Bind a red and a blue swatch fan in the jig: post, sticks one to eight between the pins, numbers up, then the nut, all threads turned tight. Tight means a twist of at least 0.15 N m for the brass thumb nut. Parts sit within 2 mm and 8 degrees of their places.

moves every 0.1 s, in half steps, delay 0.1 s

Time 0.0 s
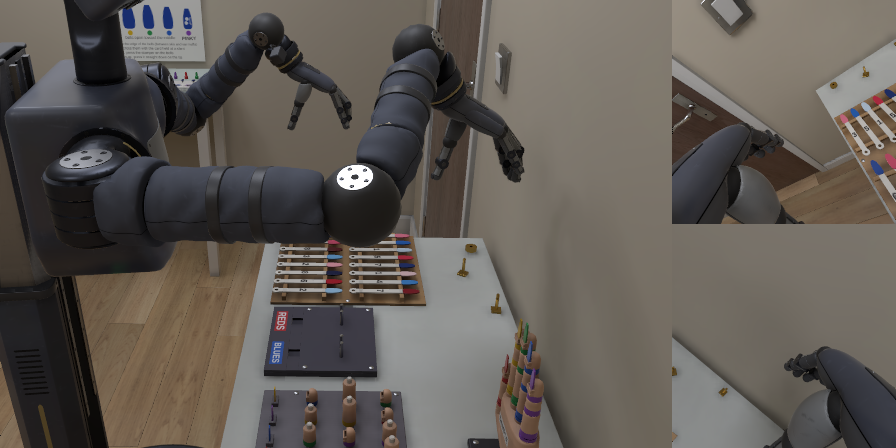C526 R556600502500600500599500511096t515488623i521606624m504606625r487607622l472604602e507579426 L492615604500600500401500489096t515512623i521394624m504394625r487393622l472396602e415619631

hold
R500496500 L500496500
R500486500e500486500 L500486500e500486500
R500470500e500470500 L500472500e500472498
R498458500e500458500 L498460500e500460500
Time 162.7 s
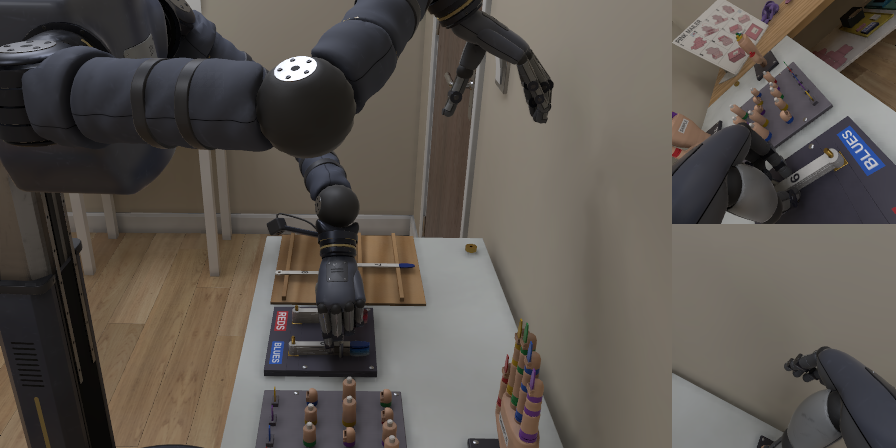C526 R554566475500600500600500494096t515488623i521606624m504606625r487607622l472604602e493546409 L499665478502600491500509600004t516468624i516440625m506456571r490459563l478460557e480604582

Li499497500m500500501r500500501l500500501
Lm500500502r500500502
L500498500
L500488500i500499500m500500502r500500502l500500501
L500476504
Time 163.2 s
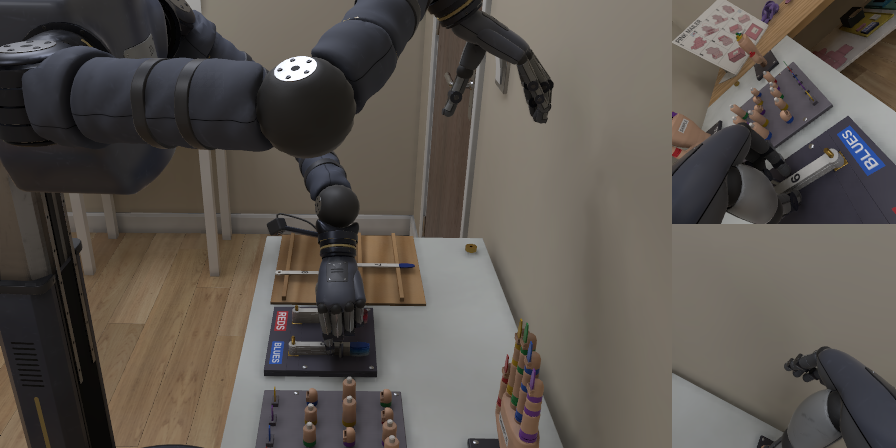C526 R554566475500600500600500494096t515488623i521606624m504606625r487607622l472604602e493546409 L499665478502600491500509600008t516470624i515437625m506456573r490459565l478460558e480604582

L506462519
L514456539500500502500l501501501
L525470566
L532488587t500499500i500501500
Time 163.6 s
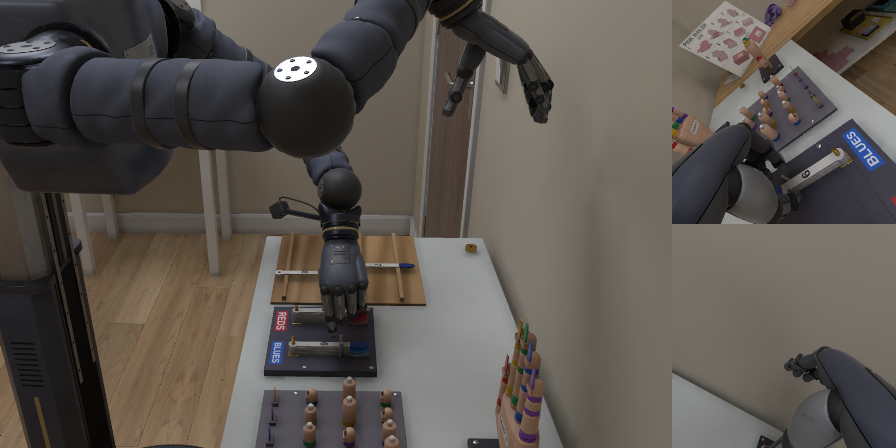C526 R554566475500600500600500494096t515488623i521606624m504606625r487607622l472604602e493546409 L501657482502600491500509600009t516470624i515436625m506456574r490459566l478460559e481600586

L537498597t500498500i500502500m500500499r500500499l500500499
L537500599t499500500i500501500m499500500r500501500l500499500
L535500599500502502500t499498499i500502499m500500499r500500499l500500499
L537500597t499500500i500501500m500500501r500500501l500500501
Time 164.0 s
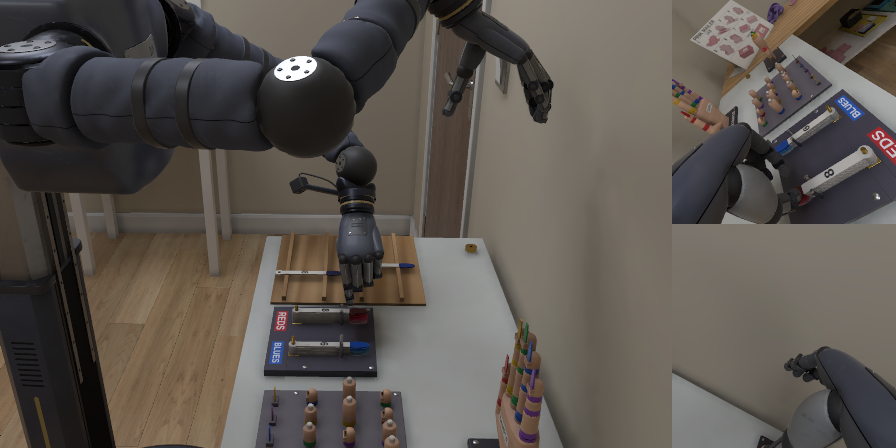C526 R554566475500600500600500494096t515488623i521606624m504606625r487607622l472604602e493546409 L508656503501600491500509600007t515469624i515437625m506456574r491459565l479461559e477593601

L537502597
L537502599
L535500599e477476533
L535502597e483478526
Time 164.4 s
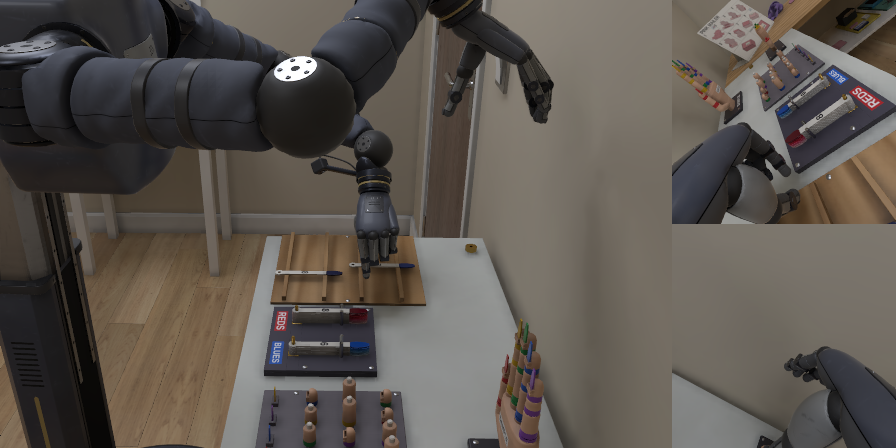C526 R554566475500600500600500494096t515488623i521606624m504606625r487607622l472604602e493546409 L516656525501600491500509600007t515469624i516438625m506456574r491460566l479461560e470588611

L534506589
L528512577
L520522552
L509530525
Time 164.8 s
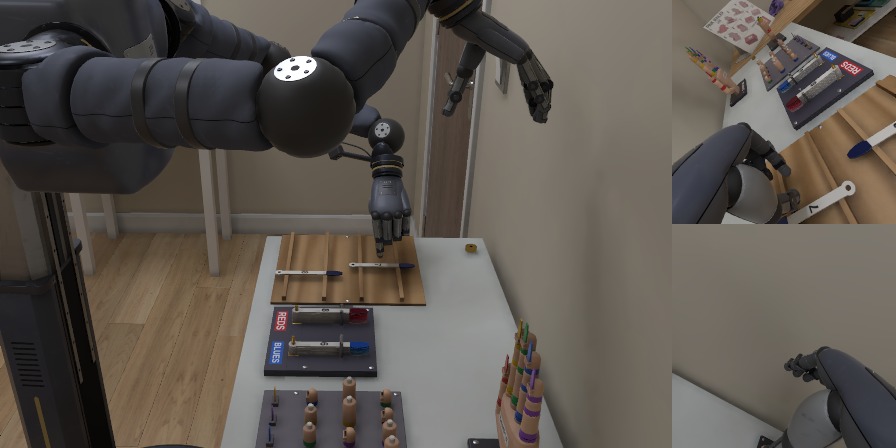C526 R554566475500600500600500494096t515488623i521606624m504606625r487607622l472604602e493546409 L524657544501600491500509600007t515469624i516438625m506456574r491460566l479461560e466585615

L503522508
hold
L500500498
hold
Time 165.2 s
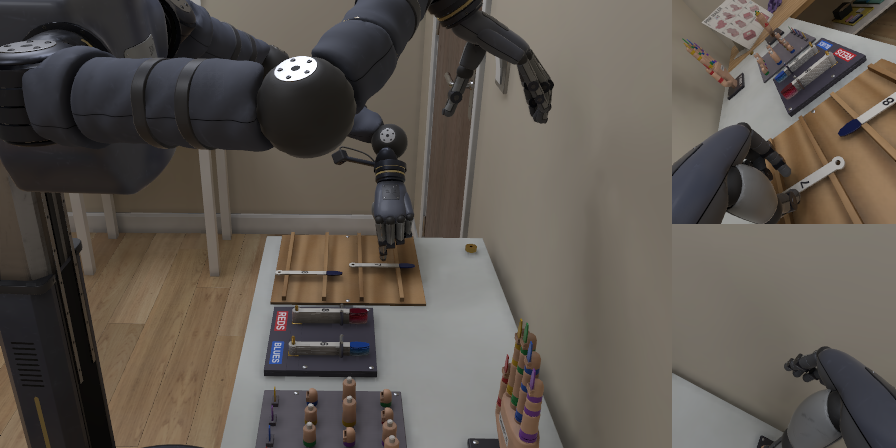C526 R554566475500600500600500494096t515488623i521606624m504606625r487607622l472604602e493546409 L525662548500600491501509600007t515469624i516438625m506456574r491460566l479461560e466587614

L500502498
L500516498500502502500
L500532498
L502530498
